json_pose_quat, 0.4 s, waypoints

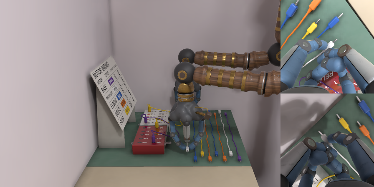R 542 -374 41, 1 -31 -95, -4 95 -31, 0, tips 0 17 150, 14 1 179, 0 -24 112, -14 0 178. L 542 133 39, 0 0 -100, 1 100 0, 0, tips 0 -17 151, 13 0 178, 0 24 112, -14 0 179. Base. Camera 522 1474 600, 14 -96 -25, -99 -12 -6
{"right": {"position": [0.542, -0.374, 0.041], "rotation": [0.003, -0.022, 0.988, -0.155], "gripper": 0.000, "thumb": [0.000, 0.017, 0.150], "index": [0.014, 0.001, 0.179], "middle": [0.000, -0.024, 0.112], "ring": [-0.014, 0.000, 0.178]}, "left": {"position": [0.542, 0.133, 0.039], "rotation": [0.000, -0.003, -1.000, -0.001], "gripper": 0.000, "thumb": [0.000, -0.017, 0.151], "index": [0.013, 0.000, 0.178], "middle": [0.000, 0.024, 0.112], "ring": [-0.014, 0.000, 0.179]}, "base": [0.000, 0.000, 0.000]}

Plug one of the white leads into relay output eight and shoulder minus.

{"right": {"position": [0.553, -0.366, 0.119], "rotation": [0.002, -0.015, 0.994, -0.110], "thumb": [0.000, 0.021, 0.147], "index": [0.007, 0.001, 0.175], "middle": [0.000, -0.026, 0.114], "ring": [-0.007, 0.000, 0.174]}, "left": {"position": [0.552, 0.140, 0.117], "rotation": [0.002, -0.003, -1.000, -0.001], "thumb": [0.000, -0.020, 0.147], "index": [0.006, 0.000, 0.175], "middle": [0.000, 0.026, 0.113], "ring": [-0.007, 0.001, 0.175]}}
